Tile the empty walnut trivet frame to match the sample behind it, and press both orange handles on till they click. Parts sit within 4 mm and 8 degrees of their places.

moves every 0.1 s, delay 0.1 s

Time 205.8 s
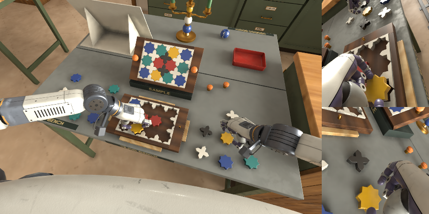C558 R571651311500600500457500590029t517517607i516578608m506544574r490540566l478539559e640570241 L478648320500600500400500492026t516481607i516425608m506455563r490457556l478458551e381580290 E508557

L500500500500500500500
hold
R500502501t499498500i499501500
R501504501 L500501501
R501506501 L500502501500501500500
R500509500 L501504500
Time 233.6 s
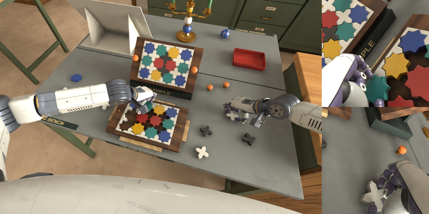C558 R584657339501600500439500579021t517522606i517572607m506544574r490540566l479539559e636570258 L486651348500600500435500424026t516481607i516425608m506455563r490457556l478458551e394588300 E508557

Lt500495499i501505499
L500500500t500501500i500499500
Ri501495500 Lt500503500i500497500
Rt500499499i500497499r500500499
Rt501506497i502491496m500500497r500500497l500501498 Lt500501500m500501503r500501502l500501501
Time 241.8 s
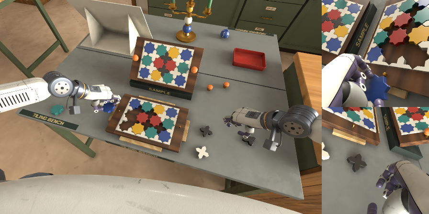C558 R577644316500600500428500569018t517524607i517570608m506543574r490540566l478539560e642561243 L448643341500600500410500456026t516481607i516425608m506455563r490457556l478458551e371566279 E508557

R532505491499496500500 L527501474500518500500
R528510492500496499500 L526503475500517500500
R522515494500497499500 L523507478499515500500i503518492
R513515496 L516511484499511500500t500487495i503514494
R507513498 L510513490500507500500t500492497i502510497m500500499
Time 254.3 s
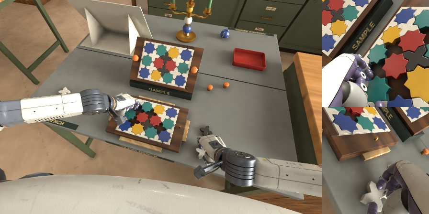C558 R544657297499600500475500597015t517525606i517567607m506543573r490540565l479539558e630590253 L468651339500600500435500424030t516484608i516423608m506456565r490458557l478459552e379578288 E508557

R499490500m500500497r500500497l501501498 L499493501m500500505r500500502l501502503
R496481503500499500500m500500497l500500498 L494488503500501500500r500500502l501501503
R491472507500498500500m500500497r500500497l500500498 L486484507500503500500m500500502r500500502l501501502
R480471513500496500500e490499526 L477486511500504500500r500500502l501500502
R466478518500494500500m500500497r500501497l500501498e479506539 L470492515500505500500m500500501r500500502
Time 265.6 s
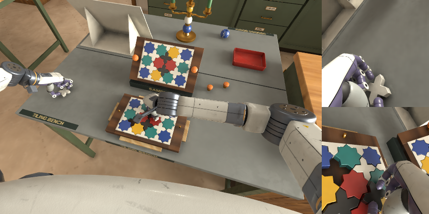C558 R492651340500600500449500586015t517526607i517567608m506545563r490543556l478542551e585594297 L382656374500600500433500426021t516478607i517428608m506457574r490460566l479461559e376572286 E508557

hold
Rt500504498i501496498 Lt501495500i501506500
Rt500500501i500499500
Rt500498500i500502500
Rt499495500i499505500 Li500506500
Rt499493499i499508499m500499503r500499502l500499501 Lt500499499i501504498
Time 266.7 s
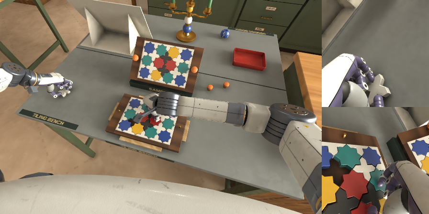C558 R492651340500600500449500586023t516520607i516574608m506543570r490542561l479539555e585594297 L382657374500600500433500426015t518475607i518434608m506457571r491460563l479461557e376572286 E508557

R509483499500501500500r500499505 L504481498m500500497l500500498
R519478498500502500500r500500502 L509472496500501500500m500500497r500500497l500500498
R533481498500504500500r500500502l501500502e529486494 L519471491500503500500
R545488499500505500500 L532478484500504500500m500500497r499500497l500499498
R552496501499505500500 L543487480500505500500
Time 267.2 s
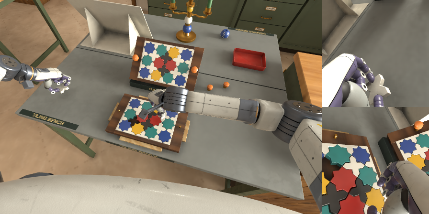C558 R500643339500600501452499588024t516520607i516574607m506544574r490540565l478539557e593590296 L386647372500600500432500427015t518475607i517434608m506457567r491460560l479461554e372566282 E508557

R554500503499506500500l500500501 L547495478499506500500m500500497r499499498l500499498
R553501506500506500500l500500501 L547499478499506500500
R552500509500506500500e533487479 L546501478500505499500
R551500512500506500500e530484481 L546500478500505499500m500498499r500499499l500499499
R551500515500507500500 L547500477500506500500e499496499
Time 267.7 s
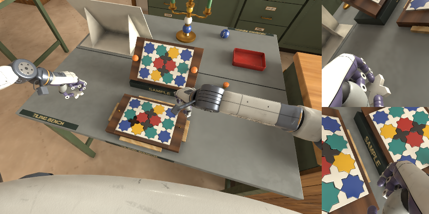C558 R527642341500600500461500592024t516520607i516574607m506544574r490540566l479539559e613585284 L410644361500600500425500434015t518474607i517434608m506457563r490459557l479460552e368561276 E508557

R551500519500507500500 L548500478500506500500e501497504
R549500522499506500500 L547500478500506499500r500498499
R547500526499506500500 L547500478499506499500
R545500529500507500500 L546500478499505500500
R544500531501507499500 L547500478500505500500
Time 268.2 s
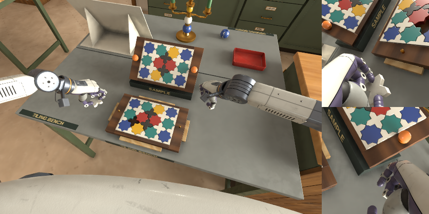C558 R553642352499600499472500596024t516520607i516574607m506544574r490540566l479539559e624578276 L434643349500600500419500442016t518474607i517434608m506455563r490458556l478459551e369560277 E508557

R542500533500506499500 L547500477500506499500
R540500536500506500500 L547500477500506499500
R537500538500506500500e494494511 L546500478500506500500
R533503537501506500500e491496514 L544502479500505500500
R529509535501505500500 L540506481500505500500
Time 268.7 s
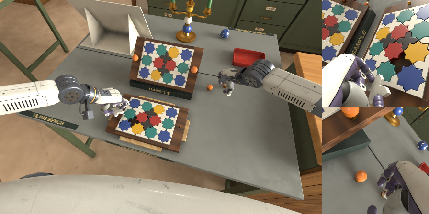C558 R575642369500600499484501599024t516520607i516574607m506544574r490540566l479539559e624575278 L459643337500600500413500451016t518474607i517434608m506455563r490457556l478459551e373566284 E508557

R521515526500504500500 L532510485
R512517516 L519512491500502500500
R505514507501501499500 L510511495
R501507502 L503506498
hold
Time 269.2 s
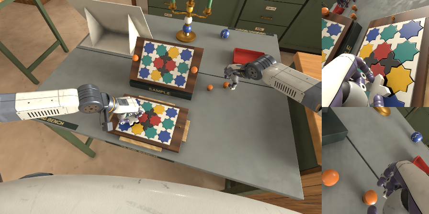C558 R585648381500600499489500599024t516520607i516574607m506544574r490540566l479539559e618577284 L473648330500600500411500455016t518474607i517434608m506455563r490457556l478459551e379574290 E508557

hold
hold
R500504501 L500499501500501500500
R500507501 L500499501500502500500
R500509501 L500501500
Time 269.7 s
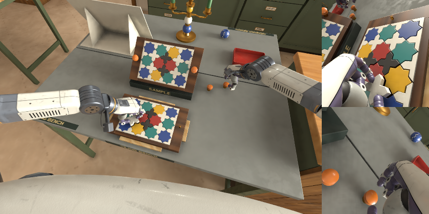C558 R585649382500600500490500599024t516520607i516574607m506544574r490540566l479539559e618577284 L473648330500600500410500456016t518474607i517434608m506455563r490457556l478459551e379574290 E508557

R500510500 L500505500
R500509500 L500507500
R500507500 L500506500
R500504500
L500501500
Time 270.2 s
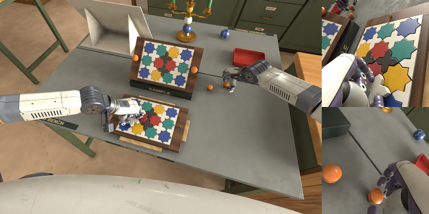C558 R585654382500600500490500599024t516520607i516574607m506544574r490540566l479539559e616579284 L473651330500600500410500457016t518474607i517434608m506455563r490457556l478459551e379575291 E508557

hold
hold
Rt501506499i500495500 Lt500486494i503514493
Lt500495498i501505498
Rt501505500 Lt500501500i500499500
Ri501495500 Lt500504501i499497500
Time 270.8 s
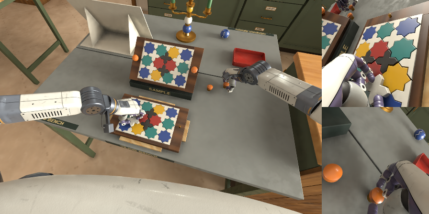C558 R585654382500600500490500599018t517524606i517570607m506544574r490540566l479539559e616580284 L473651330500600500410500457016t517474607i518434608m506455563r490457556l478459551e379575291 E508557

Lt500506500i499495500
Rt500501500i500495501 Lt498510500i499488499m500501505r500502504l500500503
Rt500498499i499500500 Lt498506499i499491499m500502507r500501504l500501503
Rt501505498i501495498m500500499r500500498l500500499 Lt499503499m500502507r500502507l501502506
Rt501512496i502489494m500500497r500500497l501500497 Lm500500506l500501504
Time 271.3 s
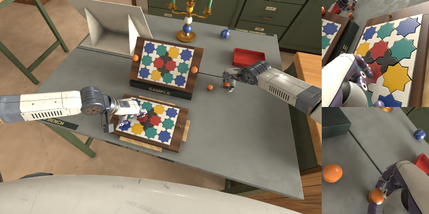C558 R585654382500600500490500599015t517525606i517566608m506544574r490540566l479539559e616580284 L473651330500600500410500457030t516484607i516423608m506456568r490459559l478459554e379575291 E508557

Rt501517494i503485492 Lm500500505r500500504l500500503
R500499500t501515494m500500497r500500497 L500499500r500500502l500500502
R500494500t501517493i503483492m500500497r500500497l501500498 L500493500r500500502
R499486499m500500497l501500498 L499485500
R496476496500498500500m500500497r500500497l500500498 L497474500500499500500r500500502l501500501
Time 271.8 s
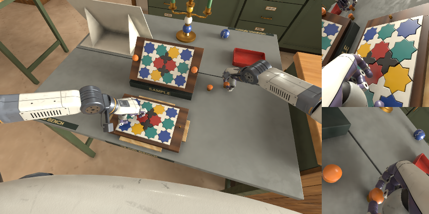C558 R585653381500600500490500599012t518528606i517565608m506544569r490540562l479539556e616579284 L473649330500600500410500457029t516483607i516422608m506457574r490459565l478460558e379574290 E508557

R491470491500496500500m500500497r500500497l500500498 L495465500500497500500
R481472483500493500500e513485492 L489457502500494500500
R473481474499491500500i504483490m500500497r500501497l500501498 L481457503499490500500l500501501
R467490469499489500500 L473469506500485500500
R465497466500487500500 L467486507500483500500
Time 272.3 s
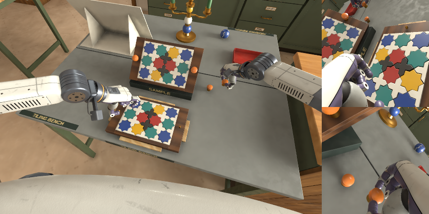C558 R578641375500600500481500598011t517528607i518565608m506544566r490540559l479539553e622574281 L468631331500600500414500449029t516483607i516422608m506457574r490459566l479461559e374566286 E508557

R464500465500486500500m500501498r500501499l500501499 L464496507499481500500
R463501465499487501500 L464499507500481500500
R464501466499487501500e503500496 L465500507500481500500
R464500466499487500500t503515493r499501499l500501499e502500498 L465501507500481500500
R464499466500487500500e500502499 L465500507500481500500
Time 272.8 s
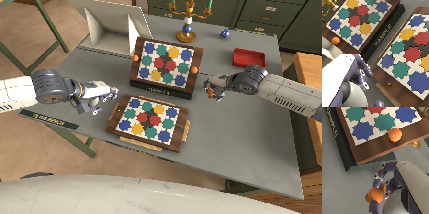C558 R557640355500600500456500590011t516529606i524565608m506545563r490541557l478541551e625574276 L448627335501600500438500421029t516483607i516422608m506457574r490459566l479461560e367557273 E508557

R464500465500487501500e499502500 L465500507500481501500
R464500466500487501500t503515493i497482489r500502499e497504502 L465500507500482501500
R464500466499487500500 L465500507500482500500
R464500466499487500500 L465500507500481500500
R465500467500487500500t506515493 L465500507500481500500
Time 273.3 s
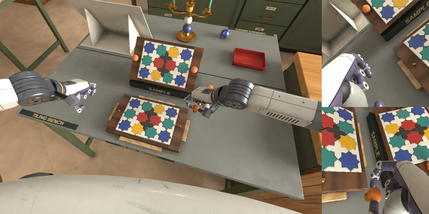C558 R538640337500600500436500577009t516529606i530562608m506545563r490543556l478542551e624576277 L430627339501600500469500405029t516483607i516422608m506457574r490459566l479461560e364551264 E508557

R467503469500488500500t507511495i490487491 L467500506500483500500
R471506472499489500500t506506498i489492495m500501499 L471500506500485501500
R480509480499492500500t505505498i491491495 L477500505500488501500
R488510489500495501500t501505497i499491495 L485501503500491500500
R494508494i501491496 L492500501
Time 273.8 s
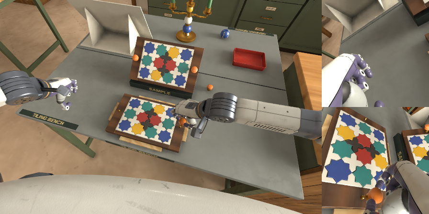C558 R524643323500600500423500564012t522529607i518565608m506546562r490543555l478542551e620581280 L415627342500600500495500400029t516483607i516422608m506457574r490459566l479461560e363547259 E508557

L498500500
hold
hold
R501500502502500499500t498506497m500499501
R501501503503500498500
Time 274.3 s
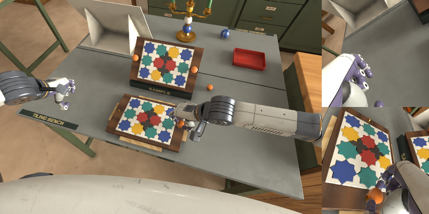C558 R523644322500600500422500563013t522528607i517565608m506546562r490543555l478542551e619582280 L414627342500600500498500400029t516483607i516422608m506457574r490459566l479461560e363547258 E508557

R500501501503500498500
R500501500502500499500
R500503500
R500506500
R500507500
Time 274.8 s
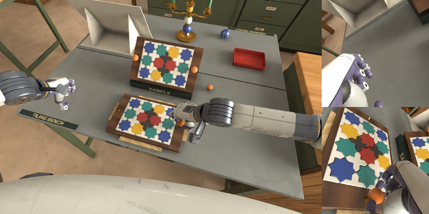C558 R523645323502600504422499563012t521528607i517565608m506545563r490543555l478542551e619583279 L414627342500600500498500400029t516483607i516422608m506457574r490459566l479461560e363547258 E508557

R500506500
R500505501t498506498
R500506500
R500506500
R500506500
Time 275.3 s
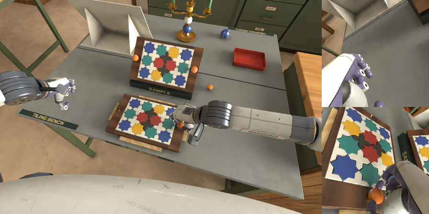C558 R523648323502600504422499563012t520528607i518565608m506545563r490543555l478542551e618585279 L414627342500600500498500400029t516483607i516422608m506457574r490459566l479461560e363547258 E508557

R501508500t499508497i502490495
R501509500t499510497i502488495e499501500
R501509500t499511496i503487494e499500501
R501507501t499513496i502486494
Rt500514495i503485493
